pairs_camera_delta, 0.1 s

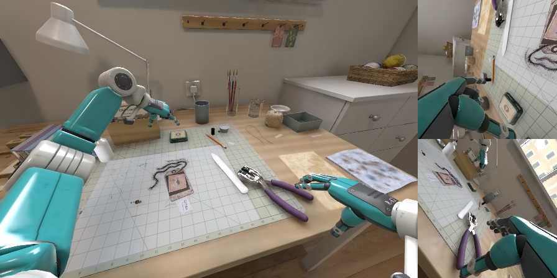R 181 113 234, -13 61 78, -35 -76 54, 63, tips 10 -8 81, 14 69 82, 3 70 83, -8 70 80, -19 69 68. L -143 -48 443, -11 55 83, -97 10 -20, 52, tips 10 10 80, 14 -75 79, 4 -29 49, -7 -27 44, -14 -26 40. Camera 329, 0 -84 -55

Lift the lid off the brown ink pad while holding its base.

R: position x=+0 y=+0 z=+0 | L: position x=+0 y=+0 z=+0 grip=+4 thumb thumb_x=+0 thumb_y=+1 thumb_z=-1 index index_x=+1 index_y=-6 index_z=-2 middle middle_x=+0 middle_y=+0 middle_z=+0 ring ring_x=+0 ring_y=+0 ring_z=+0 little little_x=+0 little_y=+0 little_z=+0
